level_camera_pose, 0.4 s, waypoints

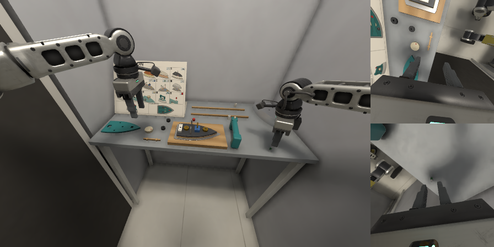R 361 358 347, 11 99 -8, 58 0 81, 26. L -175 240 392, 0 100 0, -9 0 -100, 58. Base. Camera 412, 0 61 79, 100 0 0
R590590337511599492558500581026 L456560348500600500491500400058 B500500500

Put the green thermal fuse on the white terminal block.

R590597337
